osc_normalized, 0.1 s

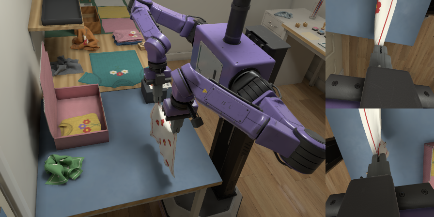R 350 44 244, 0 20 -98, 100 -2 0, 3. L 355 250 284, -1 -15 -99, -100 2 1, 1. Base. Camera 631 825 896, -28 -71 -64, -95 31 7

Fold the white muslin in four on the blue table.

[0.000, 0.000, 0.000, 0.000, 0.000, 0.000, 0.91, 0.000, 0.000, 0.000, 0.000, 0.000, 0.000, 0.91, 0.000, 0.000, 0.000]
